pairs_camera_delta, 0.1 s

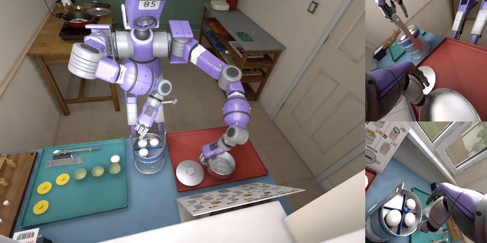R -173 49 846, -38 64 67, -23 63 -74, 33, tips 15 14 124, 15 80 126, 7 43 74, -10 40 66. L 133 182 926, 8 67 73, 100 -7 -4, 22, tips 15 -28 124, 21 -66 125, 4 -65 125, -12 -66 122. Base. Camera 879, 10 -68 -73

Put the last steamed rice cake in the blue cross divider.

R: position x=-12 y=-1 z=-19 rotation rx=+1.1 ry=-7.1 rz=-7.5 grip=+1 thumb thumb_x=+0 thumb_y=+0 thumb_z=+0 index index_x=+0 index_y=+0 index_z=+0 middle middle_x=+0 middle_y=+0 middle_z=+0 ring ring_x=+0 ring_y=+0 ring_z=+0 | L: position x=+0 y=+0 z=+0 grip=-1 thumb thumb_x=+0 thumb_y=+1 thumb_z=+0 index index_x=+0 index_y=+0 index_z=+0 middle middle_x=+0 middle_y=+0 middle_z=+0 ring ring_x=+0 ring_y=+0 ring_z=+0 | base forward=+0 left=+0 turn_left=+0.0
